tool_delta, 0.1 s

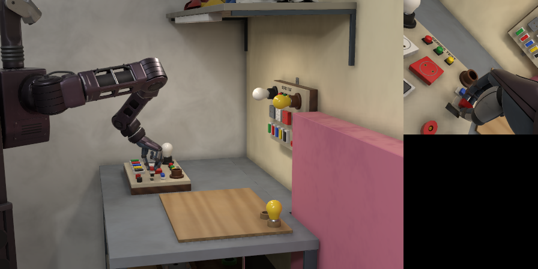R -179 481 1972, 1 100 -2, 98 0 21, 10, tips 12 24 104, 20 46 105, 5 46 105, -9 36 47, -18 35 43. Base. Camera 564, 0 18 98, 100 2 0

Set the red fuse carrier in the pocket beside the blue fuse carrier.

R503499511500495499490t501511497i499495498m499493497r500500500l500500500
